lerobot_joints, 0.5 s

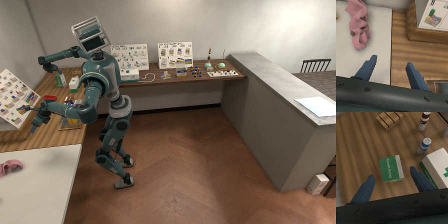R joints 94 46 -109 56 -112 94 114, 542 -536 963, -15 -58 -80, -97 24 1, 79. L joints 64 97 -71 135 -118 51 41, 411 349 993, 63 -9 -77, -14 -99 0, 66. Torso joints 401. Base. Camera -227 1397 1776, -14 -80 -58, -99 16 1
{"right_j1.pos": 94.2, "right_j2.pos": 45.9, "right_j3.pos": -109.1, "right_j4.pos": 56.1, "right_j5.pos": -112.1, "right_j6.pos": 94.0, "right_j7.pos": 114.4, "right_grip.pos": 71, "left_j1.pos": 64.2, "left_j2.pos": 97.0, "left_j3.pos": -70.9, "left_j4.pos": 135.3, "left_j5.pos": -117.6, "left_j6.pos": 50.6, "left_j7.pos": 41.0, "left_grip.pos": 60, "t1.pos": 400.9, "forward.pos": 0.0, "left.pos": 0.0, "turn_left.pos": 0.0}

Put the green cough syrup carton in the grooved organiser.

{"right_j1.pos": 94.0, "right_j2.pos": 45.8, "right_j3.pos": -109.0, "right_j4.pos": 54.9, "right_j5.pos": -112.0, "right_j6.pos": 93.9, "right_j7.pos": 114.7, "right_grip.pos": 71, "left_j1.pos": 64.2, "left_j2.pos": 97.0, "left_j3.pos": -70.9, "left_j4.pos": 135.3, "left_j5.pos": -117.6, "left_j6.pos": 50.6, "left_j7.pos": 41.0, "left_grip.pos": 60, "t1.pos": 400.9, "forward.pos": 0.0, "left.pos": 0.0, "turn_left.pos": 0.0}
